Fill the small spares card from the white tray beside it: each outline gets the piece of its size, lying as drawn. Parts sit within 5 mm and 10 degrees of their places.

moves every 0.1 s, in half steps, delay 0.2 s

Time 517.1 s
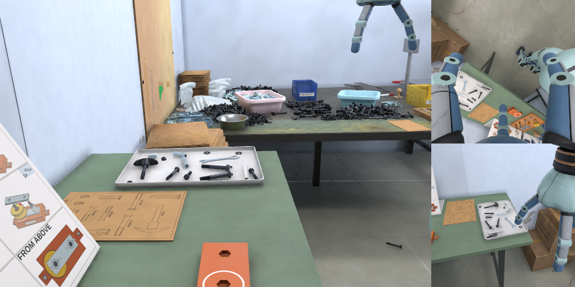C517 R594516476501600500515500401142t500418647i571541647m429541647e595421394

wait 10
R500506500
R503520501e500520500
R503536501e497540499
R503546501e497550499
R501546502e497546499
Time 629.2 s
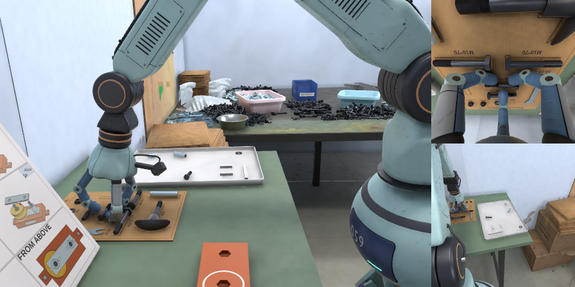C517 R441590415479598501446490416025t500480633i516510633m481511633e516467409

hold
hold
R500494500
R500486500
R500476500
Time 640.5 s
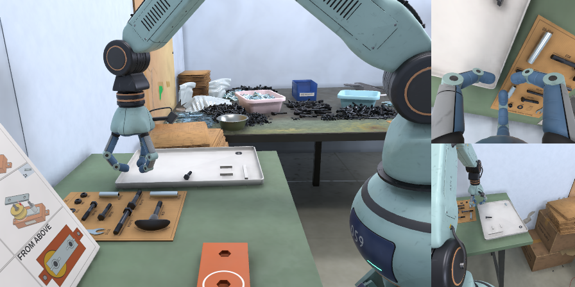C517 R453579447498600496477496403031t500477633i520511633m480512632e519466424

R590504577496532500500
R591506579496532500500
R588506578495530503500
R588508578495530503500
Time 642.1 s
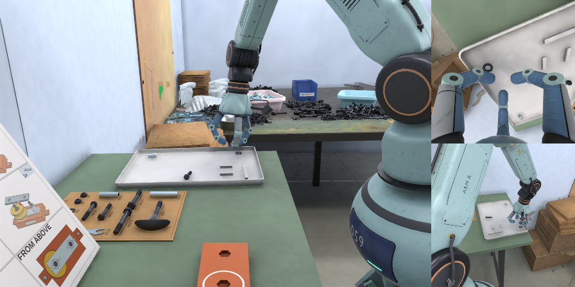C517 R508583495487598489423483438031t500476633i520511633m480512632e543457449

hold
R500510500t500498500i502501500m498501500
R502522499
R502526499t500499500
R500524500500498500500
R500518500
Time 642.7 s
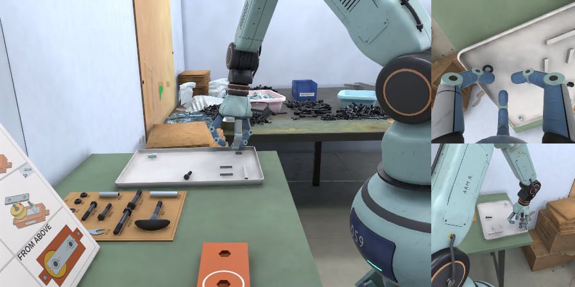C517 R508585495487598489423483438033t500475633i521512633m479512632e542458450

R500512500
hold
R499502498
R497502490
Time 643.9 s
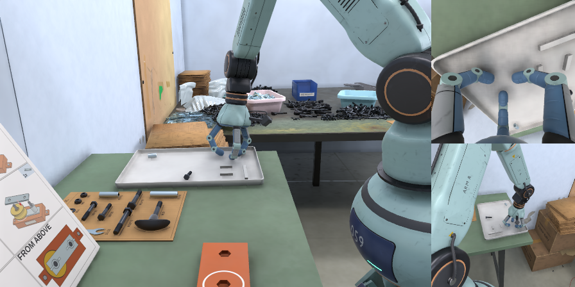C517 R506589489487599489424483438034t500475632i522512633m478513632e540458449

R500486500500500500500
R505474504503496498500
R512468512506490494500t500501499
R519478521511484487500
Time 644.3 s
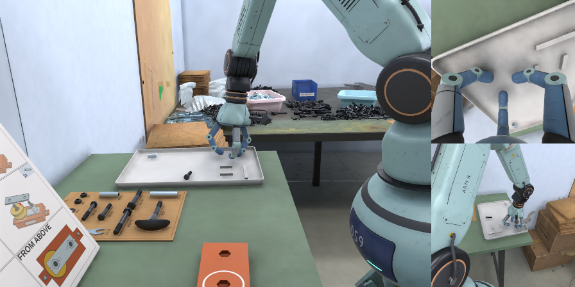C517 R506588489487599489424483438035t500474634i522512633m478513632e540457448

R524494528516480484500
R519500524513482487500
R512500516508488490500
R507500508504494495500
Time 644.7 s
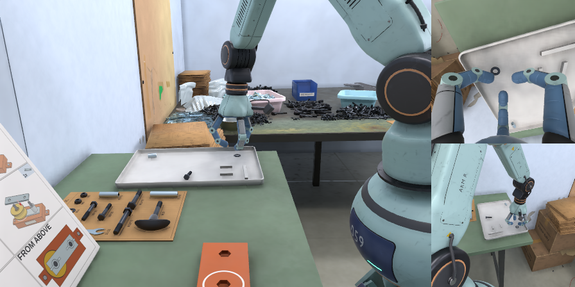C517 R510583493496600496430494428034t500475633i522512633m478513632e542455445

hold
hold
hold
hold
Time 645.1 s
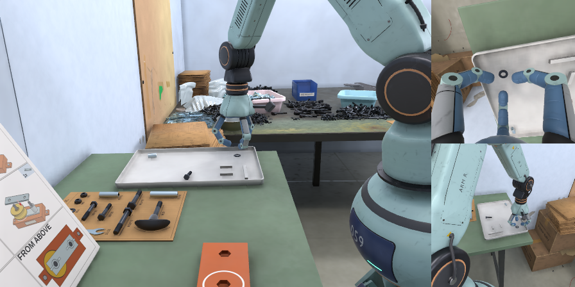C517 R512583495500600500435500424034t500475633i522512633m478513632e542455445

R500514500t500501499i498499499m501499499
R500526500502498499500t500503498i495498498m504497498
R498532501t500501500i499500500m501499500
R498528501t500502499i497498498m503498499
R500520500t500502501i499499501m502499501
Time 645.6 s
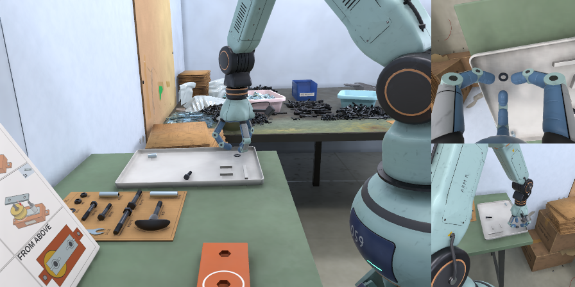C517 R512587495500600500435500424030t500477632i519511632m480511631e541457446

R500514500t500501500i498499500m502499500
Rt500501501i500500501m501500501
Rt500501500i498499500m502499500
Rt500503499i496498498m504498498
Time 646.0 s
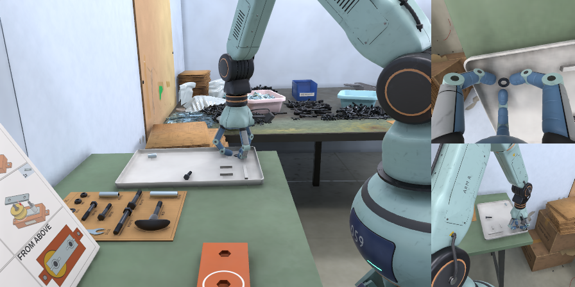C517 R512591495500600500435500424026t500478632i518510632m482510632e539459448

hold
hold
Rt500498502i503502502m497502502
hold
hold
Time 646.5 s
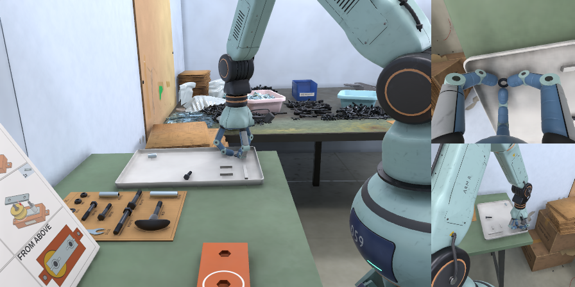C517 R512591495500600500435500424019t500481631i514508630m485508630e538459449

Rt500504501i497498501m503498501
Ri497498501m503498501
hold
Rt500504501i496498501m504498501
Ri496498501
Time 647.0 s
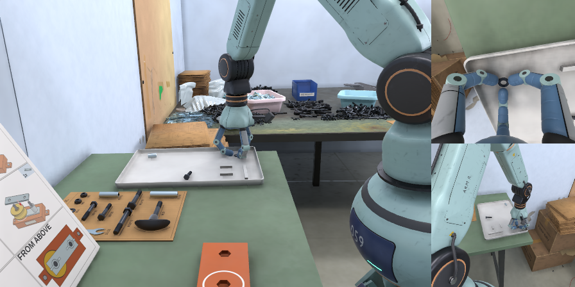C517 R512591495500600501435500424018t500483632i515509632m485509632e539459448

Rt500503500m504498500
Rt500500499i498499498m502499498
Rt500502497i496497496m505497496
hold
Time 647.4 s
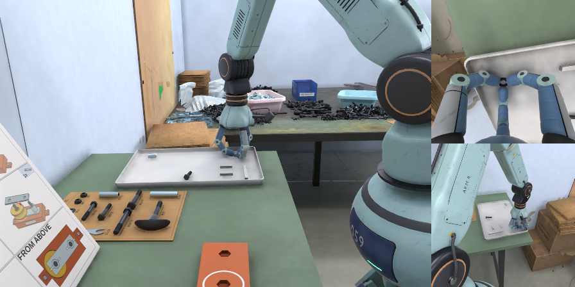C517 R512590495500600501435500424014t500486633i513508633m487508633e539459448

hold
Rm504498497
hold
hold
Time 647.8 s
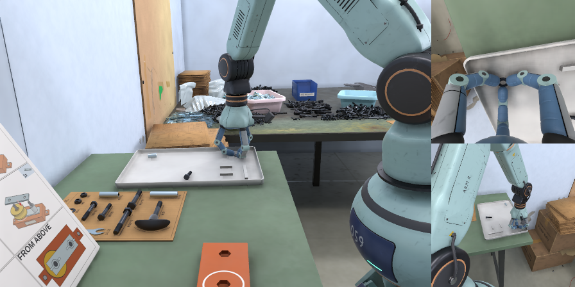C517 R512591495500600500435500424014t500485632i513507632m487507632e539459448

R500496500
R500488500
R500478500
R499472498
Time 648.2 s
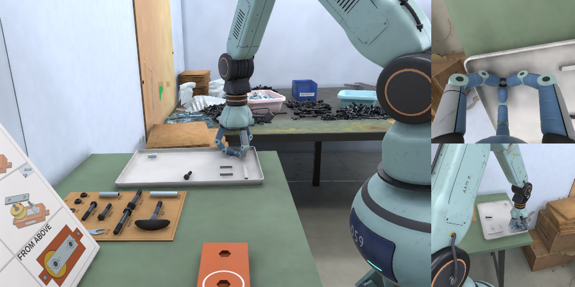C517 R512590495500600500435500424014t500485632i513507632m486507632e539459448

R490468492
R479466480
R454472458
R432480436
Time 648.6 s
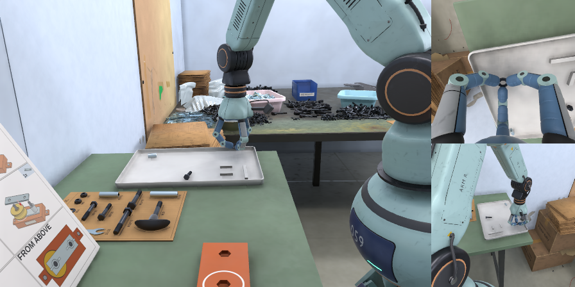C517 R510584494500600501435500424014t500485632i513507632m486507632e541456445

R418488425
R413494419
R413498417
R412500418
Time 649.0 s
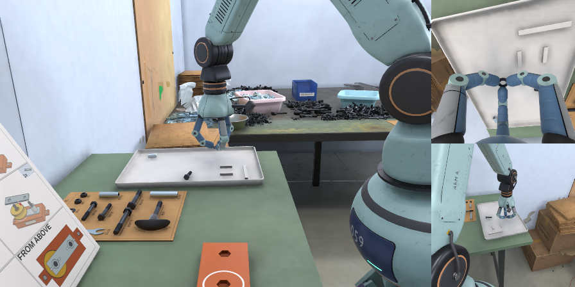C517 R495580480500600501435501424014t500485632i513507632m486507632e538454437

R412500418
R412500418
R412502418
R412504418497500499500
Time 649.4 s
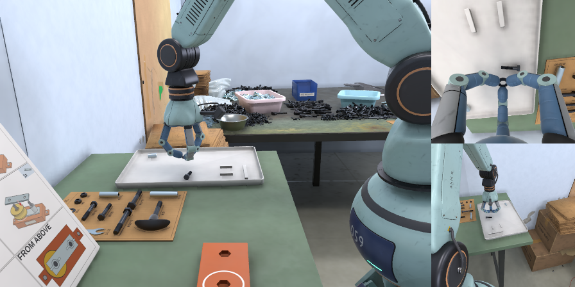C517 R475579461500600501435501424014t500485632i513507632m486507632e531456429

R410504419
R409506417
R412506418m505499498
R409508417
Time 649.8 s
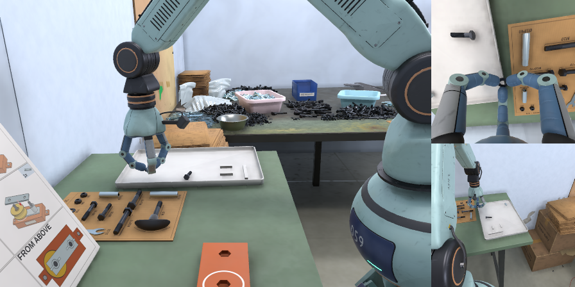C517 R455580443501600501435501424014t500485632i513507632m486507632e522463422

R410510419
R412510418
R416510422
R424512431
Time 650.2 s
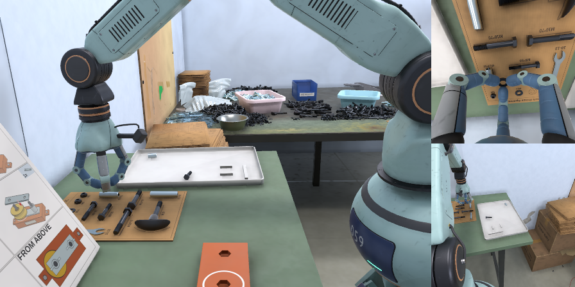C517 R436582425501600501435501424014t500485632i513507632m487508632e511474415

R445514451
R469516472
R487520489
R496524498
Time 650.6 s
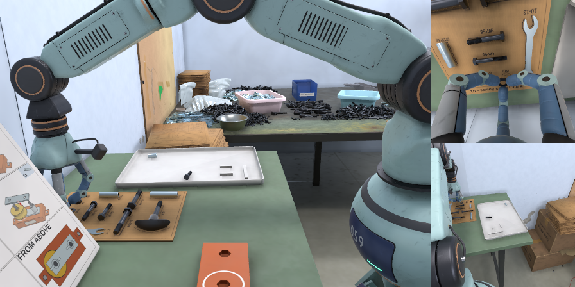C517 R421585411501600501435501424014t500485632i513507632m487508632e502488409

R498522501499502503500
R501518502
R501512502
hold
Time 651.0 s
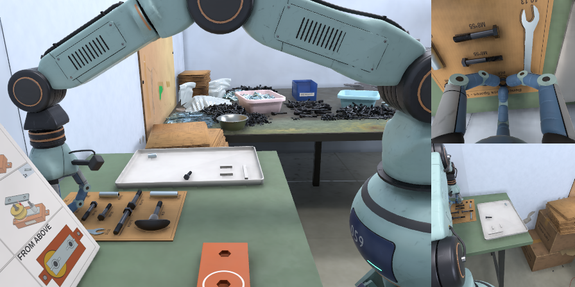C517 R420589410500600500434500425014t500485632i513507632m487508632e501492408

R500502500
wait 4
Rt500501500i498498499m502499499
Rt500499500i499500500m501500500
Rt500498500i502501500m498501500
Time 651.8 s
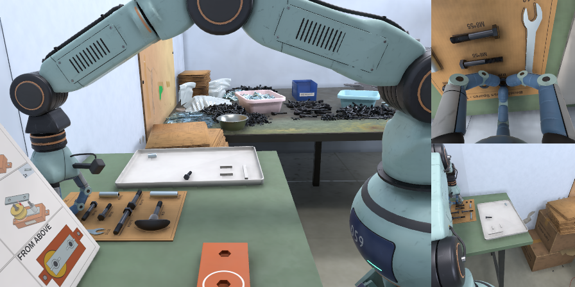C517 R420591411500600500434500425014t500485632i513507632m487508632e501493409

Rt500496500i504503500m496502500
Rt500495500i505503500m495503500
hold
Rm498501500
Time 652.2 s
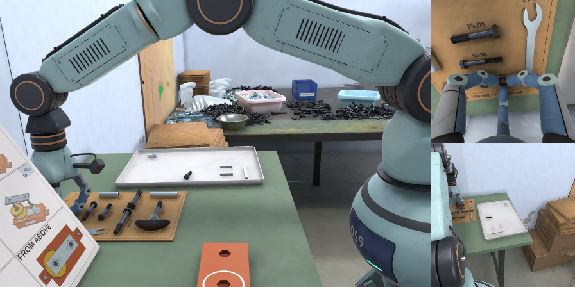C517 R420591411500600500434500425017t500483632i514508632m486509632e501493409

hold
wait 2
R500494500
R500486500
R500474500
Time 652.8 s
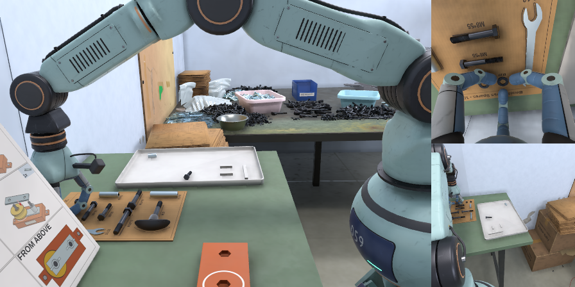C517 R420591411500600500434500425025t500479632i517510632m482510632e501493409

R503464501
R509448499
R521434499
R537426499
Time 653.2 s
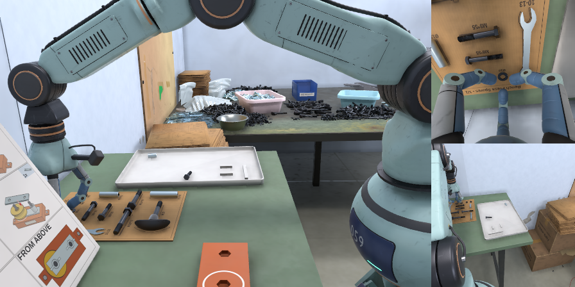C517 R420586411500600500434500425025t500479632i517510632m482510632e502490409

R556424500
R567432500
R569440499
R557456499
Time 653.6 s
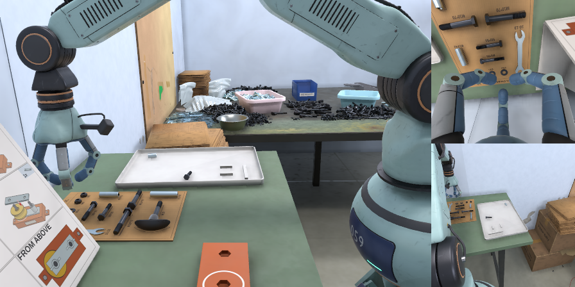C517 R428570410499600500434499425025t500479632i517510632m482510632e510475408

R544470500
R528482500
R514490501
R504496500
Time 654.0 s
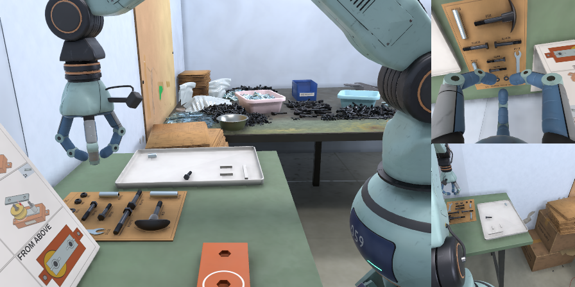C517 R441560410499600500434499425025t500479632i517510632m482510632e522461408

hold
R500500500
hold
hold
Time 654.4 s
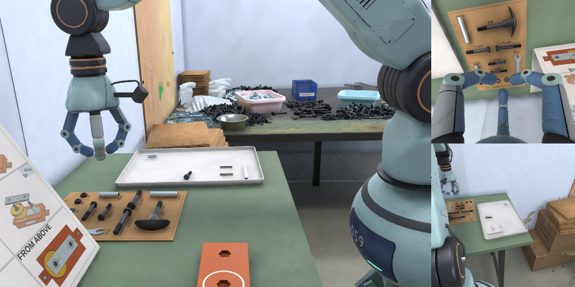C517 R443558410500600500434500425025t500479632i517510632m482510632e523460407

hold
hold
hold
hold
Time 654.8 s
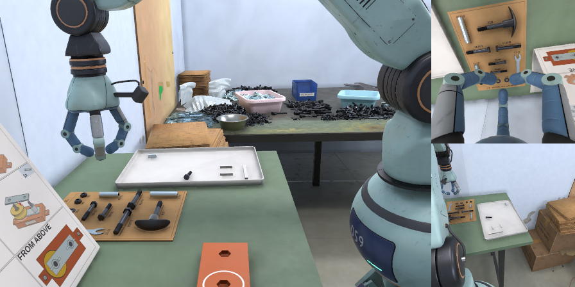C517 R443558410500600500434500425025t500479632i517510632m482510632e523460408

hold
hold
hold
hold
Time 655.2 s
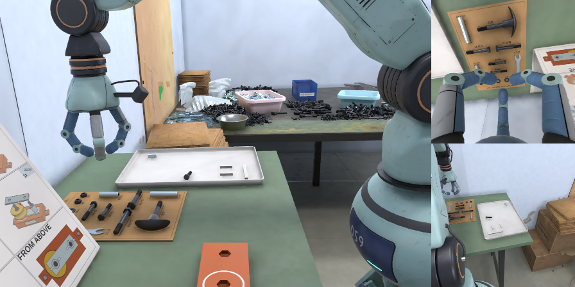C517 R443558410500600500434500425025t500479632i517510632m482510632e523460408

done
